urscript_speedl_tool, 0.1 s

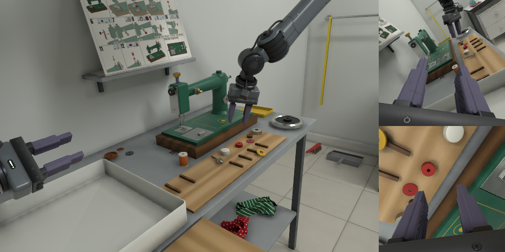R 145 333 885, -18 97 17, -98 -18 2, 40. L -260 223 491, 68 0 74, 53 69 -49, 38. Base. Camera 449, -3 36 93, 100 7 0

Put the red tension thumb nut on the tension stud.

speedl(in_tool([0.011, -0.016, 0.063, 0.51, 0.44, -0.24]), a=5) # right
rq_move(145) # right
speedl(in_tool([0.000, 0.000, 0.000, 0.00, 0.00, 0.00]), a=5) # left
rq_move(152) # left
set_base([0.000, 0.000, 0.00])
